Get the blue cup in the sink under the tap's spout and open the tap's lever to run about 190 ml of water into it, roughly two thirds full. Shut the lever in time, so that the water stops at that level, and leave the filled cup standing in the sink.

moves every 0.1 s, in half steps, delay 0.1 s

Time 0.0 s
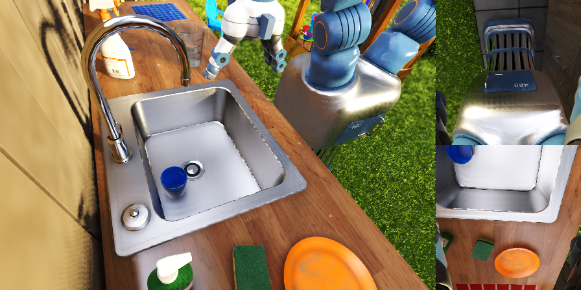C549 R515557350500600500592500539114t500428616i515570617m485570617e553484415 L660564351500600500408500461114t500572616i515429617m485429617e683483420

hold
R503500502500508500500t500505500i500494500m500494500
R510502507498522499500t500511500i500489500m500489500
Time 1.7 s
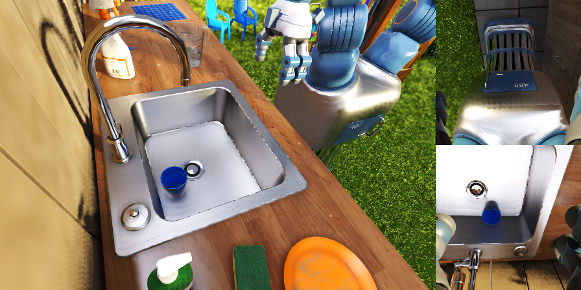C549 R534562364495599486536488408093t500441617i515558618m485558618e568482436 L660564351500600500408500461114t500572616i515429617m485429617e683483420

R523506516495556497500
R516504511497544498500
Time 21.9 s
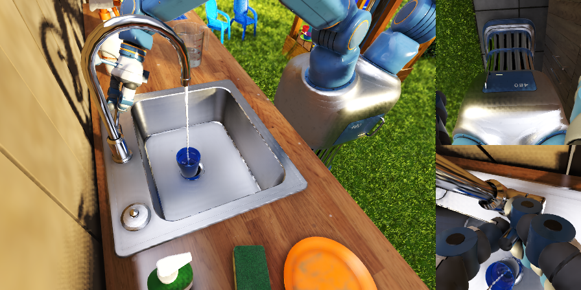C549 R443598362476578441443538573000t500492614i520506619m485512614e523521379 L660564351500600500408500461114t500572616i515429617m485429617e683483420

hold
hold
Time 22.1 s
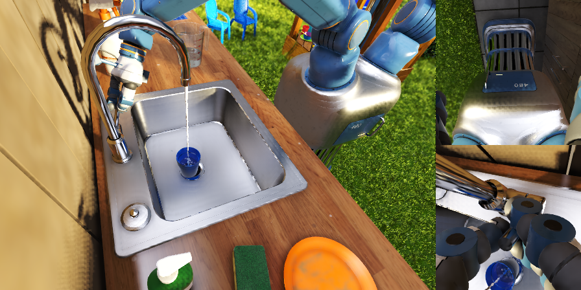C549 R443598362476578441443538573000t500492614i520506619m485512614e523521379 L660564351500600500408500461114t500572616i515429617m485429617e683483420

hold
hold
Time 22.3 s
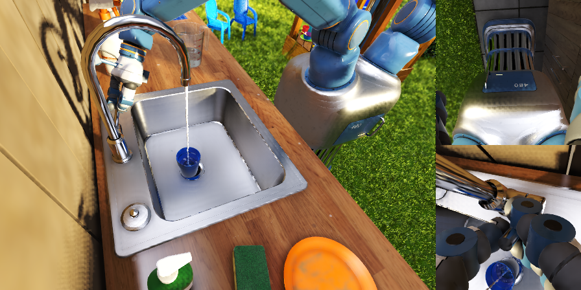C549 R443598362476578441443538573000t500492614i520506619m485512614e523521379 L660564351500600500408500461114t500572616i515429617m485429617e683483420

hold
hold
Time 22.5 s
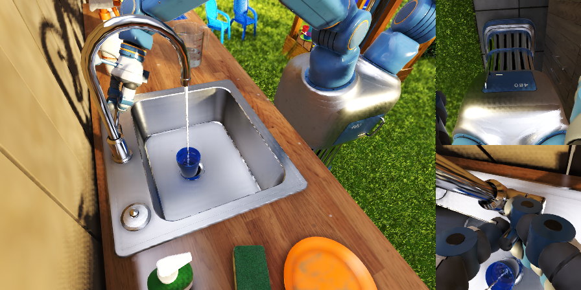C549 R443598362476578441443538573000t500492614i520506619m485512614e523521379 L660564351500600500408500461114t500572616i515429617m485429617e683483420

hold
hold
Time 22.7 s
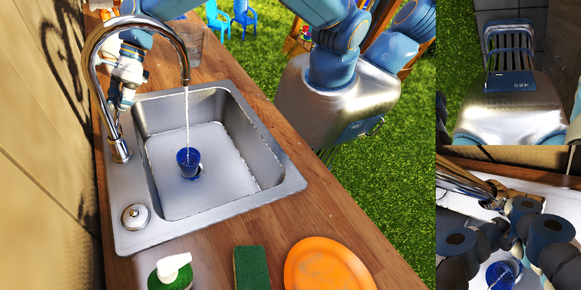C549 R443598362476578441443538573000t500492614i520506619m485512614e523521379 L660564351500600500408500461114t500572616i515429617m485429617e683483420

hold
hold
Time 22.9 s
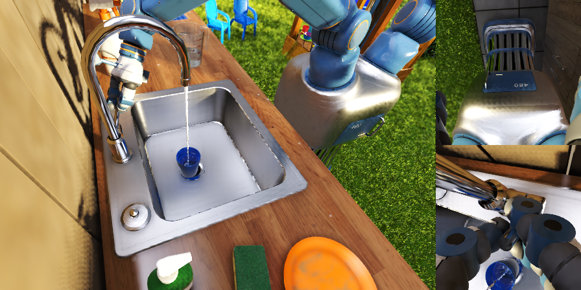C549 R443598362476578441443538573000t500492614i520506619m485512614e523521379 L660564351500600500408500461114t500572616i515429617m485429617e683483420

hold
hold
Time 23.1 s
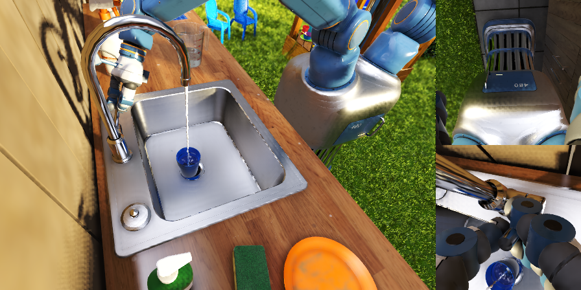C549 R443598362476578441443538573000t500492614i520506619m485512614e523521379 L660564351500600500408500461114t500572616i515429617m485429617e683483420

hold
hold
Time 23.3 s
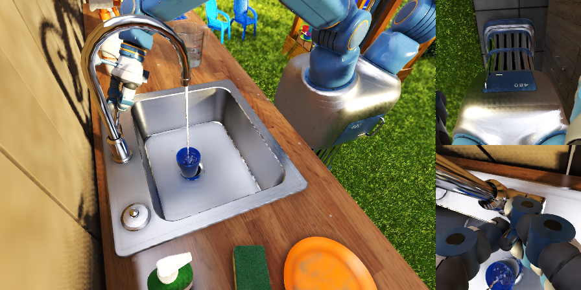C549 R443598362476578441443538573000t500492614i520506619m485512614e523521379 L660564351500600500408500461114t500572616i515429617m485429617e683483420

hold
hold
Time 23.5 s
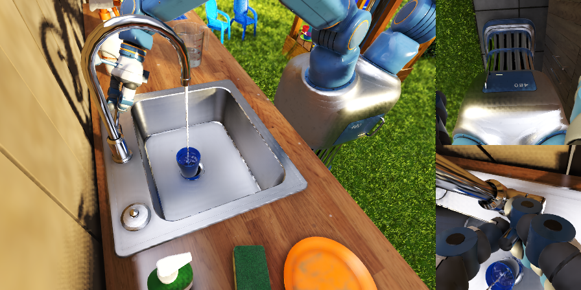C549 R443598362476578441443538573000t500492614i520506619m485512614e523521379 L660564351500600500408500461114t500572616i515429617m485429617e683483420

hold
hold
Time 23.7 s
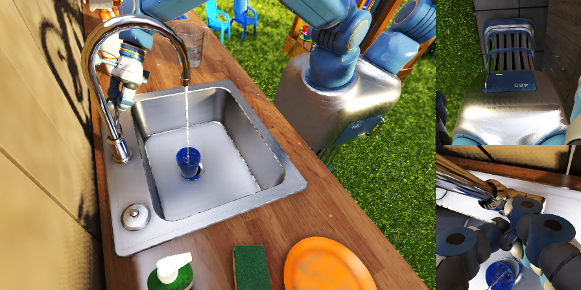C549 R443598362476578441443538573000t500492614i520506619m485512614e523521379 L660564351500600500408500461114t500572616i515429617m485429617e683483420

hold
hold
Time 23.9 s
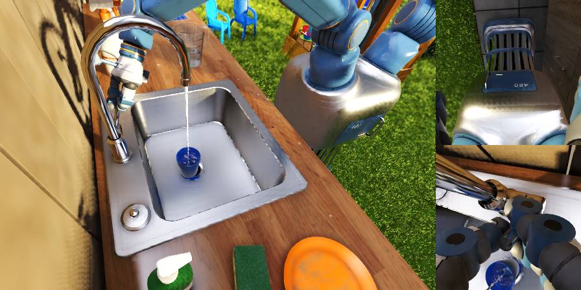C549 R443598362476578441443538573000t500492614i520506619m485512614e523521379 L660564351500600500408500461114t500572616i515429617m485429617e683483420

hold
hold
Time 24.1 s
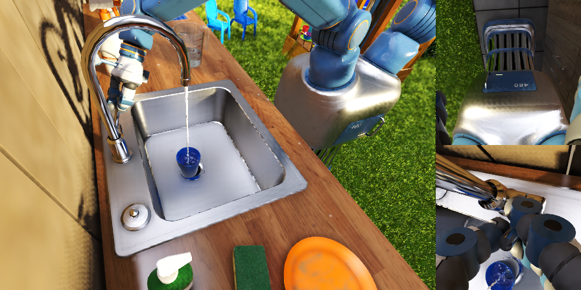C549 R443598362476578441443538573000t500492614i520506619m485512614e523521379 L660564351500600500408500461114t500572616i515429617m485429617e683483420

hold
hold
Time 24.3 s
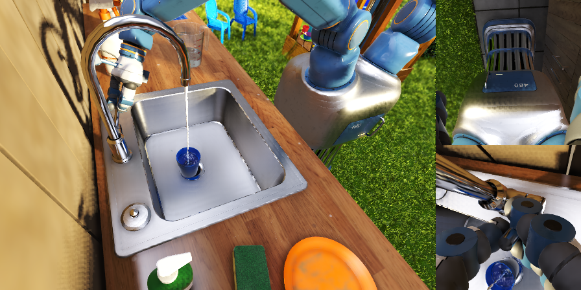C549 R443598362476578441443538573000t500492614i520506619m485512614e523521379 L660564351500600500408500461114t500572616i515429617m485429617e683483420

hold
R485496497
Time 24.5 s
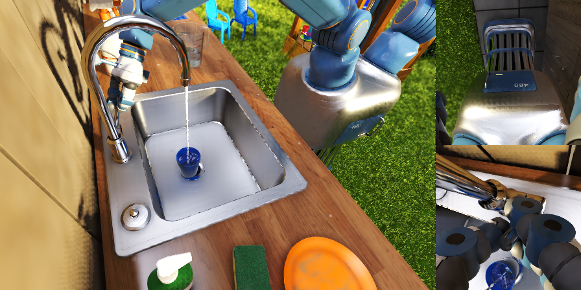C549 R443598362476578441443538573000t500492614i520506619m485512614e523521379 L660564351500600500408500461114t500572616i515429617m485429617e683483420

R466490489
R455490488t500508496i497494497m500498500
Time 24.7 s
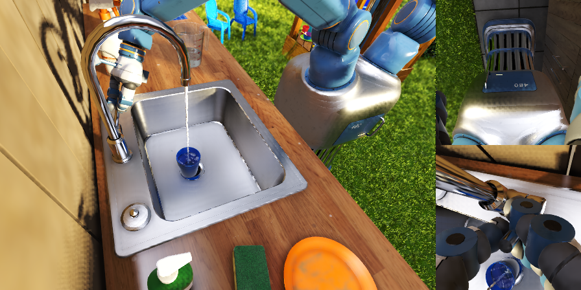C549 R442598361477578441443538573000t500492614i518504618m485512614e523522379 L660564351500600500408500461114t500572616i515429617m485429617e683483420

R454496490m502498500
R467498494
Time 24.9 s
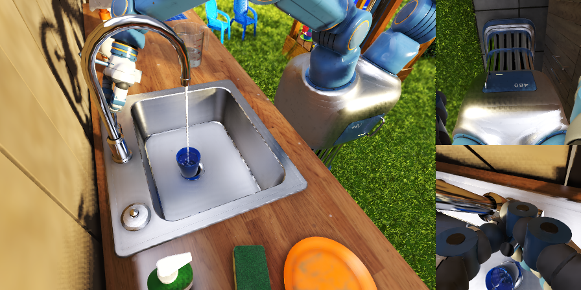C549 R438597359477578442443538573000t500492614i517503617m481511613e521525379 L661564351500600500408500461114t500572616i515429617m485429617e683483420

R484500501t500509495i498495497
Rm507501502
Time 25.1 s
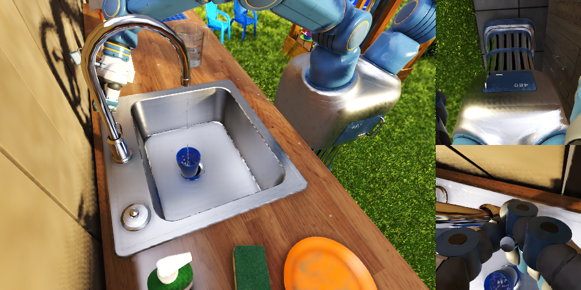C549 R435597358477578442443538573000t500492615i517502617m478509612e519528380 L660564351500600500408500461114t500572616i515429617m485429617e683483420

hold
Rt500507496i498497498m502500501
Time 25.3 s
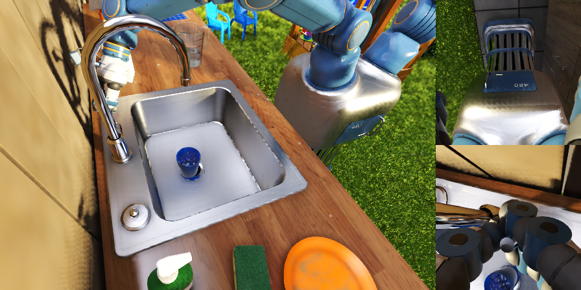C549 R435597358477578442444538573000t500493615i517502617m478509612e519528380 L661564351500600500408500461114t500572616i515429617m485429617e683483420

Rt500502498i499499499
Rt500499500i500501500m500501500
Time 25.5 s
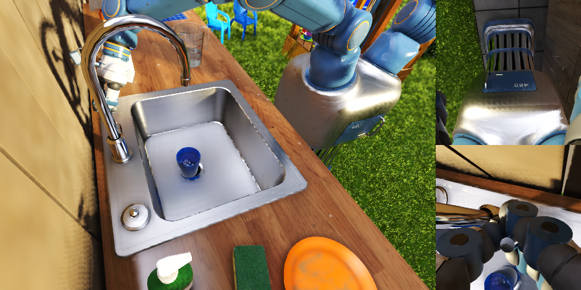C549 R435597358477578442444538573000t500493615i517502617m478509612e519528380 L661564351500600500408500461114t500572616i515429617m485429617e683483420

Rt500498500i500501501m501502500
Rt500498500i500502502m501504501
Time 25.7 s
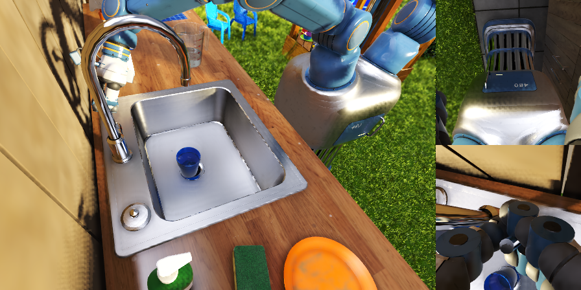C549 R435597358477578442444538573000t500492615i518502617m477508612e519528380 L660564351500600500408500461114t500572616i515429617m485429617e683483420

Rt500498499m502505501
Rt500492500i500505502m502511503
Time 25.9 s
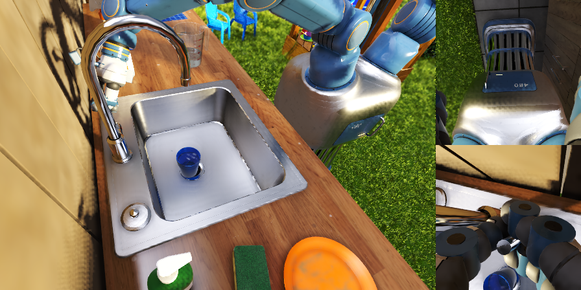C549 R434597358477578442444538573000t500490616i518504618m476508611e519528380 L660564351500600500408500461114t500572616i515429617m485429617e683483420

Rt500487500i499512501m504517505
Rt500481499i498522500m507525506
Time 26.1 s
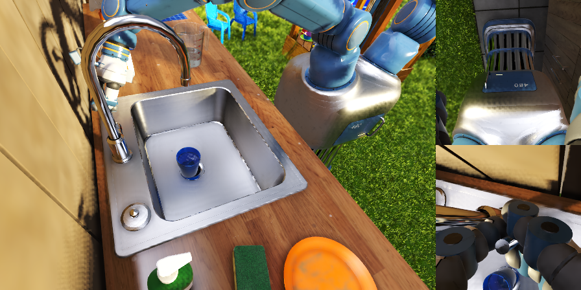C549 R434597358476578442444538573000t500488616i518504618m476510611e519528380 L660564351500600500408500461114t500572616i515429617m485429617e683483420

Rt500486500i498521499m510530505
Rt500492500m511528503
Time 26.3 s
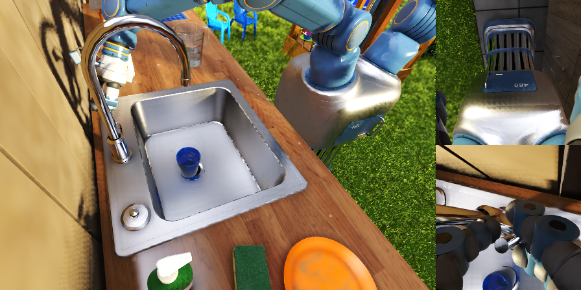C549 R434597359476578442444538573011t500480616i517509619m476518613e519528380 L660564351500600500408500461114t500572616i515429617m485429617e683483420

Rm505510502
R501496503m501498501
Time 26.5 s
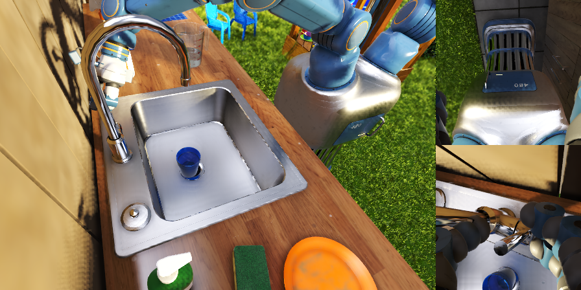C549 R434597358476578442444538573033t500472615i516521617m484535617e519528380 L660564351500600500408500461114t500572616i515429617m485429617e683483420

R509478516m499491501
R514460532m499490500
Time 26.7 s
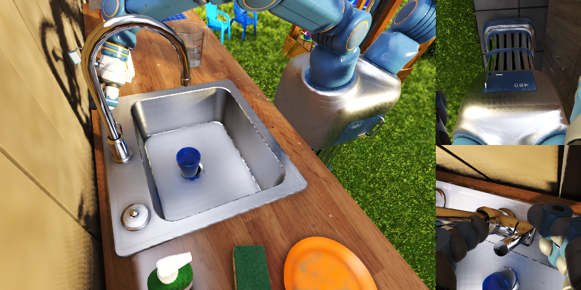C549 R434597359476578442444538573038t500472616i516525617m486539617e519528380 L660564351500600500408500461114t500572616i515429617m485429617e683483420

R522448542m499492500
R527448545m500493500
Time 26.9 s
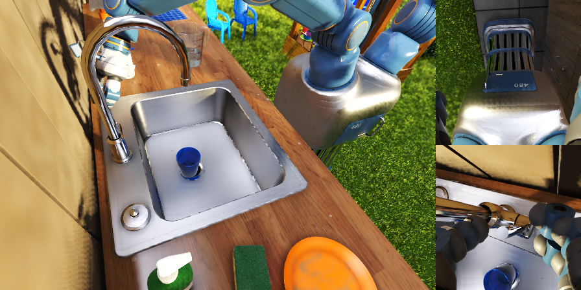C549 R435592362476577441444538573035t500472616i516526618m485534618e520524381 L660564351500600500408500461114t500572616i515429617m485429617e683483420

R518466527m500495500
hold
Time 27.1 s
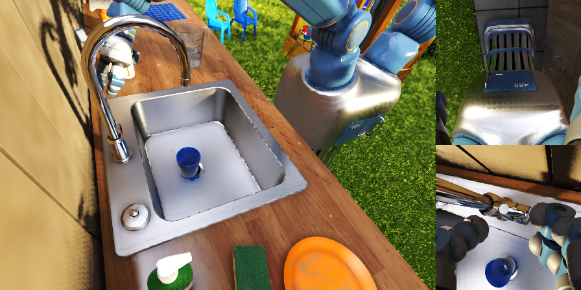C549 R438587367476577441444538573033t500472616i516526618m485530618e523518383 L660564351500600500408500461114t500572616i515429617m485429617e683483420

R500500500
hold
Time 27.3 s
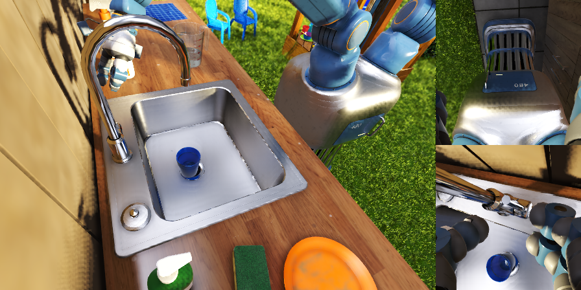C549 R439585368476577441443538573032t500472616i516526618m485527618e523517384 L660564351500600500408500461114t500572616i515429617m485429617e683483420

Rt500497500i500503500m500503500
R508490510t500491500i500509500m500509500
